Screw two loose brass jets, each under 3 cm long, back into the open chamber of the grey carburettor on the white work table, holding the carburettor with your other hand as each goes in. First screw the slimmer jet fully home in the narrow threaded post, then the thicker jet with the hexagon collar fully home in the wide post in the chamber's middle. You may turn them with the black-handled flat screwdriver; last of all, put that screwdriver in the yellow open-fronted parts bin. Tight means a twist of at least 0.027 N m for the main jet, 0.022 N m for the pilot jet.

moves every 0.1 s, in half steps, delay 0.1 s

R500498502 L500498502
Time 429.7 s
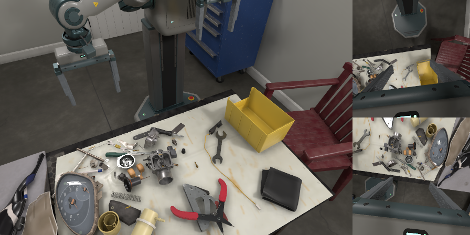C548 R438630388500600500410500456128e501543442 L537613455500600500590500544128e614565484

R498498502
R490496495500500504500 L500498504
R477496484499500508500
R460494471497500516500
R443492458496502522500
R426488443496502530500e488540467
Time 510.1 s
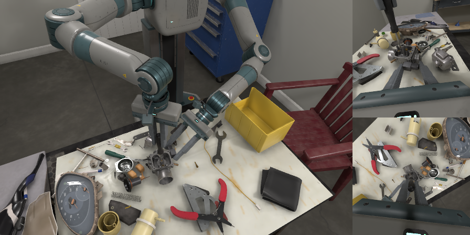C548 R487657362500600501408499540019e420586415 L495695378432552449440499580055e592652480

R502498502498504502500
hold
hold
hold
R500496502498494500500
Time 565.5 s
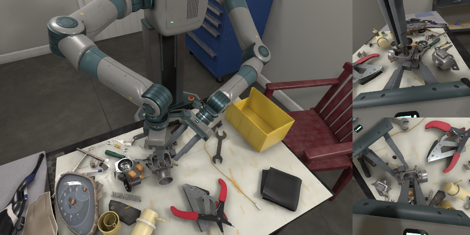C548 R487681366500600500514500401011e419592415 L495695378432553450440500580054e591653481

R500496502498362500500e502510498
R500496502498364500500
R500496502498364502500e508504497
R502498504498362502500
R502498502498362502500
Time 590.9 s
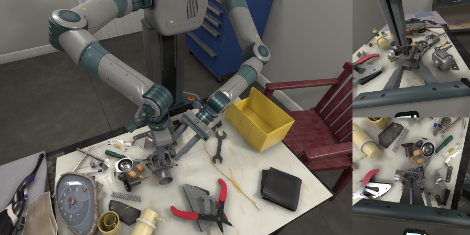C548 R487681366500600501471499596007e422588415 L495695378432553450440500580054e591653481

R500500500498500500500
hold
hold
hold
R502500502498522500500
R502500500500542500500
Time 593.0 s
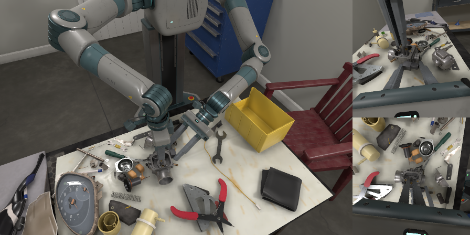C548 R487681366500600500461500592010e421588415 L495695378432553450441500580054e591653481

R500498502498382500500
R500498504498382500500
R502498504498382502500e506510496
R502496504498382502500
R502496502500382502500
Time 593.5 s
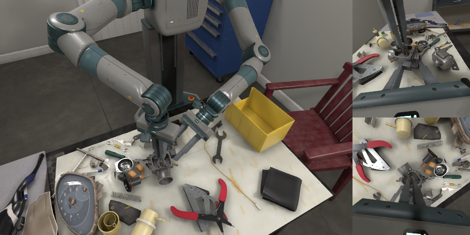C548 R487681366500600499404500529010e420589415 L495695378432553450440500580054e591653481

R500498502500384500500e506510496
R500498502500384500500
R502498502498390500500
R502500504498420502500
R502502504
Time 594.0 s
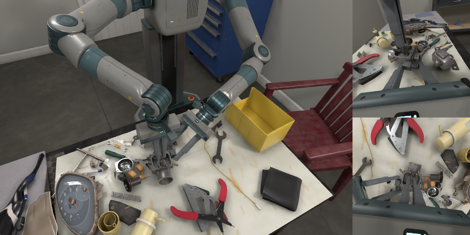C548 R487681366500600500413500451010e420591415 L495695378432553450441500580054e591653481

R500502502500486500500
hold
hold
hold
R500500502500502500490
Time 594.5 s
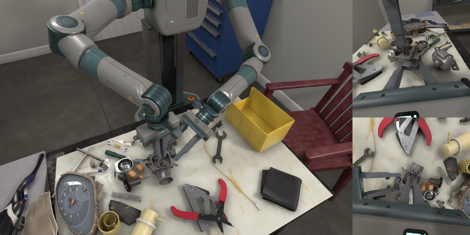C548 R487681366500600500416500445010e420592415 L495695378432553450440500580054e591653481

hold
hold
hold
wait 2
R500500502500522502500
R500500502500542502500e512496497
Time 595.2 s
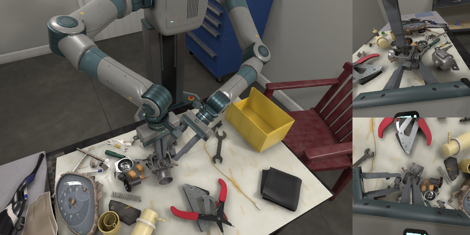C548 R487681366501600500415501448006e420592415 L495695378432553450440500580054e591653481

R500500502500546502500
R500500502500532500500
hold
hold
hold
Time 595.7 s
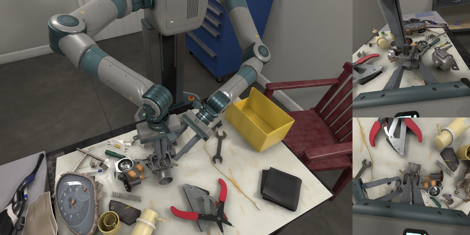C548 R487681366500600500406500467006e420591415 L495695378432553450441500580054e591653481

R498500504500526500500
R498500502500546500500
R500500502500548500500
R500500502500532500500
hold
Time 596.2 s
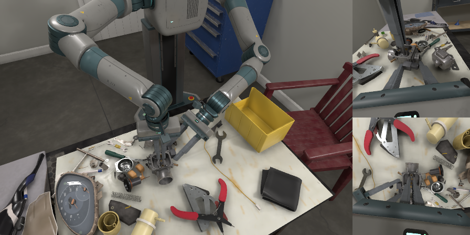C548 R487681366500600500401500489007e420591415 L495695378432553450441500580054e591653481

hold
hold
R500500504500526500500e510496497
R500500504500546500500
R500500504500546500500
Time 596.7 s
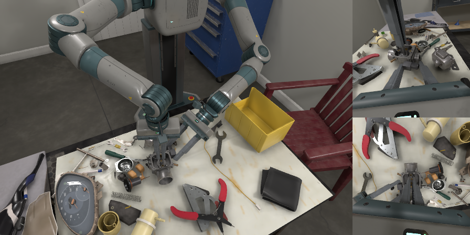C548 R487681366500600500400500502007e420590415 L495695378432553450441500580054e591653481

R500500502500532500500
hold
hold
R500500504
hold
hold
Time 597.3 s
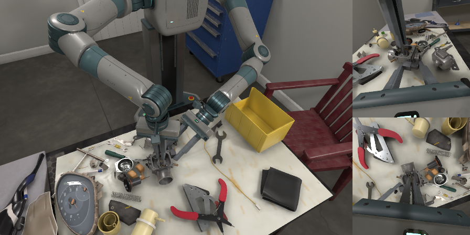C548 R487681366501600500401501516007e420590415 L495695378432553450441500580054e591653481

R500500502500500502510 L502498504500500500526
R500500502500500502509
hold
hold
hold
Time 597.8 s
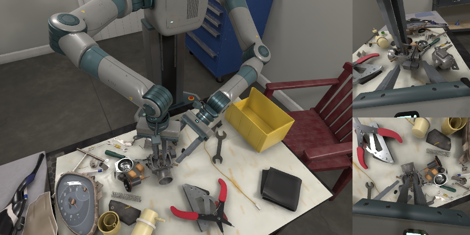C548 R487682366500600500401500516016e421590415 L495695378432553450441500580080e591653481

hold
L506488506
L517474515
R502488504 L536456529
R502470504 L555438542
R503450510500494500526 L574430557500496500500
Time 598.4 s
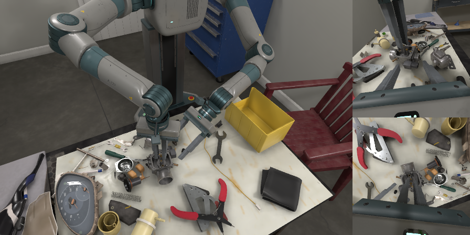C548 R487680366500600500401500516016e420589415 L500689381432553449440500580080e599651483

R503434518500484500500 L591428570502490498500
R506440534500468500500 L603432581502486498500
R508462553500450500500e483480509 L609434584504484498500
R510486565500438500500 L610438586504484498500
R509498571500432500500 L612440586504484498500
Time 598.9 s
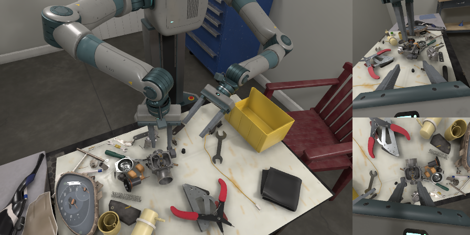C548 R488671374500600500400500490042e416585417 L521675397438555444433500574080e623647495

R509500573500430500500 L612442586504484498500
R511500573500430500500 L612442586504482498500e593468583
R511500573500428500500 L612440586504482498500
R511502573500428502500e496500502 L612438586504482496500
R511502573500430502500e496498502 L612440586504484496500
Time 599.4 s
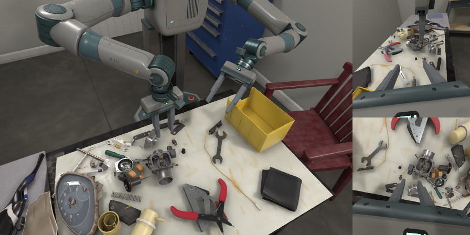C548 R491671389500600499419500441042e412585418 L545662415447557437423499564080e642641514

R511502573500430502500e496496502 L612440586504484496500
R511500573502430500500e500500500 L614442586504484498500
R511500573502430500500 L614440586504482498500
R511500573502430500500 L612442586504482498500
R509502573500430500500 L612440586504482496500
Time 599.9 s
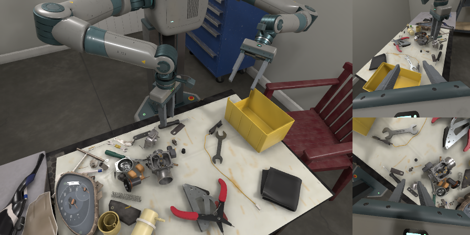C548 R493672404500600500460499408042e411585419 L569650433457560432415499553080e657630537

R509502573500428500500 L612440586504482496500
R509502573502428500500e510496497 L612440586504482498500e539430629
R509504573502428500500 L614442586504482498500
R509506571500430500500 L614440586504482498500
R510528565500438500500 L607442582504484498500
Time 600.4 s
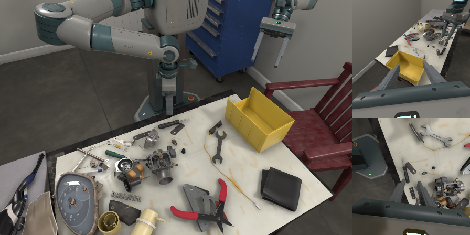C548 R495673419500600500512500401042e412585418 L594638451467562429409500541080e666616565

R507568551500450500500 L597446575504486498500
R504600534502468500500 L580456560504488498500
R501612518502482500500e527556484 L561468544502490498500
R500596506500494500500e523548488 L538478529
R498572502 L519488517
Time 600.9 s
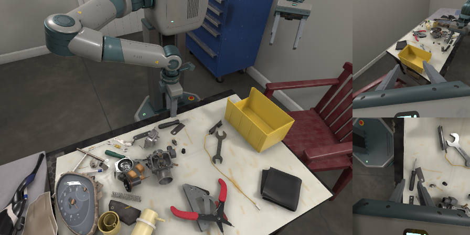C548 R496691426499600500536501407042e417594415 L610629464474564427406500533080e665607586

R498546502
R498522502
hold
hold
hold
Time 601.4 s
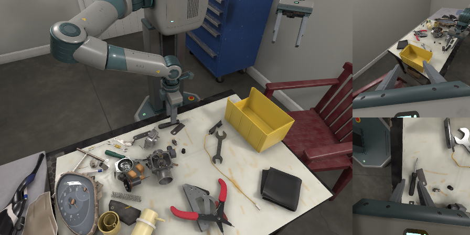C548 R496697426499600500536500407042e418598415 L611628465474564427406500533080e665606587

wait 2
R496500500 L496498500
L494498498
R496500500
hold
R498498500
